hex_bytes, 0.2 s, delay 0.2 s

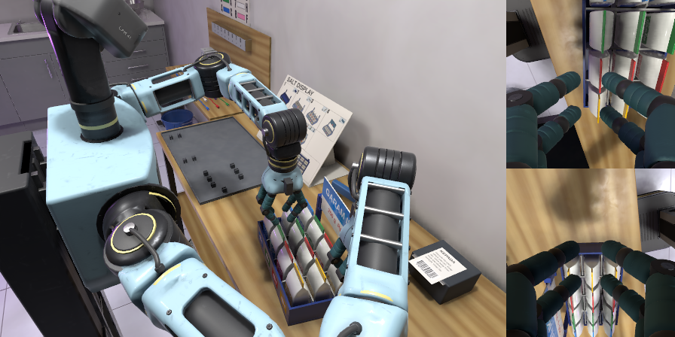R 179 496 381, 0 100 0, -98 0 -22, 18, tips 18 -17 131, 19 17 131, -19 17 131, -19 -17 131. L 58 531 578, 1 100 0, 97 -1 24, 18, tips 19 17 131, 19 -17 131, -19 -17 131, -19 17 131. Base. Camera 768, -1 57 82, 100 1 0

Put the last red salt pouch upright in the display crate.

800800800800800800D608008008008008008008008008008008008008077F77E8800800800D70800800800800800800800800800800800800800800800
